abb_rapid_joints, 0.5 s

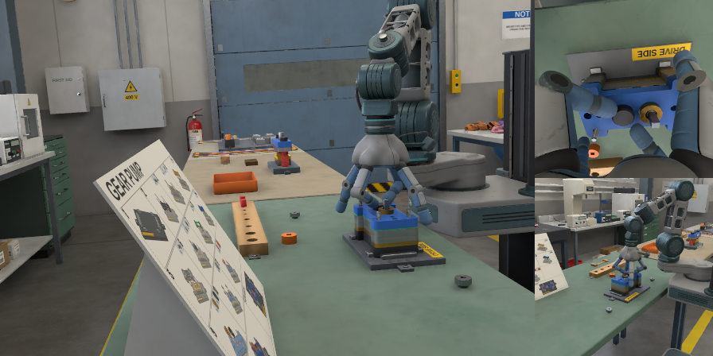R joints -28 -26 -15 145 1 48 14, 337 252 926, 3 2 -100, 77 64 3, 30, tips 0 -24 128, 99 0 155, 0 24 127, -99 0 155. Torso joints 570. Base. Camera 656 1271 1177, -9 -98 -16, -99 10 -6
MoveAbsJ [-27.8,-26.3,-14.8,145.0,0.8,47.9,14.1], vmax, fine, tool0;
g_MoveTo 30.0;
Set_thumb [0.0,-24.5,127.5];
Set_index [99.1,0.0,154.9];
Set_middle [0.0,24.5,127.3];
Set_ring [-99.4,0.0,154.9];
Set_torso [570.3];
Set_base [0.0,0.0,0.0];

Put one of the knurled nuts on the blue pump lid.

MoveAbsJ [-28.3,-26.5,-17.0,142.7,0.9,52.5,14.6], vmax, fine, tool0;
g_MoveTo 34.5;
Set_thumb [0.0,-27.0,127.4];
Set_index [123.0,0.0,138.9];
Set_middle [0.0,25.9,127.3];
Set_ring [-123.2,0.0,138.7];
